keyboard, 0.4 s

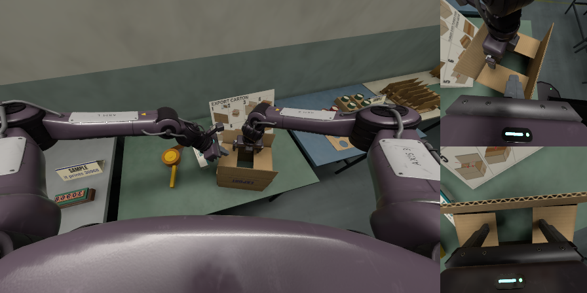R 133 647 390, 3 98 19, 99 -1 -11, 110. L 24 541 312, 62 78 11, 18 -1 -98, 0. Base. Camera 847, 0 84 54, 100 0 0

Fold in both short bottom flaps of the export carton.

L> d18 r5 s75 k1 q27 j1
